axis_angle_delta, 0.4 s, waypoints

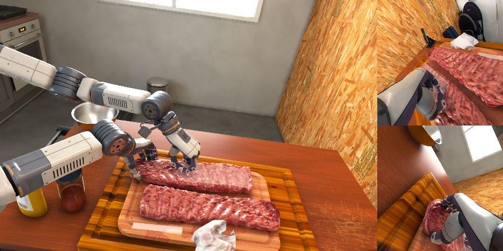R 655 150 1013, 38 0 -93, 1 100 0, 70, tips 14 5 124, 21 89 126, 4 91 125, -13 85 121, -27 85 109. L 790 138 1036, 5 -2 -100, -95 31 -6, 0, tips 17 -35 106, 20 -46 107, 6 -45 63, -10 -43 56, -22 -41 51. Camera 789 -446 1590, -1 84 -55, 99 8 11

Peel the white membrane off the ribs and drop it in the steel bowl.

right position: -0.1 0.0 -0.3; rotation: -0.05 0.04 1.00 0.6; gripper: 5.5; thumb: 0.1 1.2 0.0; index: 0.0 -0.7 0.0; middle: 0.0 -0.3 0.0; ring: 0.0 -0.1 0.0; little: 0.0 0.1 0.0
left position: 1.6 0.1 4.2; rotation: -0.30 -0.96 0.02 6.6; thumb: 0.1 -0.4 -0.3; index: 0.2 0.6 -0.5; middle: 0.0 0.0 0.0; ring: -0.1 0.0 0.0; little: 0.1 0.1 0.1
